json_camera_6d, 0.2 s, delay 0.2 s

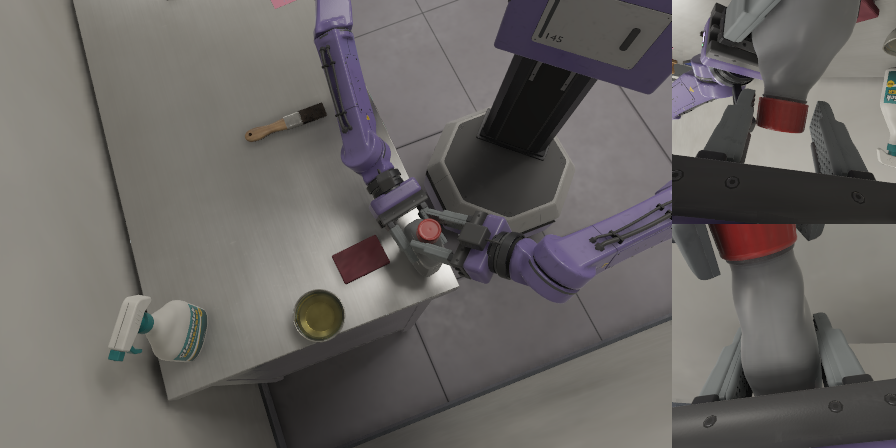R 165 43 862, 52 84 -13, -85 51 -9, 51. L 152 13 783, -72 -23 66, -48 85 -23, 50. Camera 927, -8 -31 -95
{"right": {"position": [0.165, 0.043, 0.862], "rotation": [0.011, -0.160, -0.987, -0.852, 0.515, -0.093], "gripper": 0.051}, "left": {"position": [0.152, 0.013, 0.783], "rotation": [0.506, 0.480, 0.717, -0.481, 0.847, -0.227], "gripper": 0.050}}

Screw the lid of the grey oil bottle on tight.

{"right": {"position": [0.164, 0.044, 0.863], "rotation": [0.009, -0.159, -0.987, -0.852, 0.515, -0.091], "gripper": 0.041}, "left": {"position": [0.152, 0.013, 0.784], "rotation": [0.510, 0.473, 0.719, -0.466, 0.854, -0.231], "gripper": 0.050}}
